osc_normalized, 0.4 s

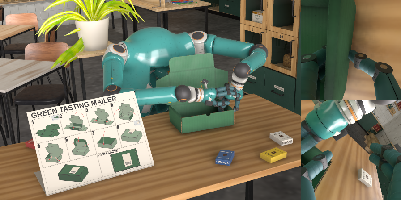R 561 118 922, 13 96 -24, 66 10 74, 66, tips 0 -42 146, 12 41 146, -12 41 146. L 474 158 804, -23 -17 -96, 9 98 -20, 4, tips 0 3 143, 12 -17 145, -12 -19 145. Base. Camera 2121 -963 1608, -86 38 -34, 42 90 -5

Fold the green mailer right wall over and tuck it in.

[0.009, 0.082, -0.029, 0.000, 0.000, 0.000, -0.05, 0.000, 0.000, 0.000, 0.000, 0.000, 0.000, 0.000, 0.000, 0.000, 0.000, 0.000, 0.000, 0.000, 0.000, 0.000, 1.00, 0.000, 0.004, 0.006, 0.000, 0.000, 0.000, 0.000, 0.011, -0.010, 0.000, 0.000, 0.000]
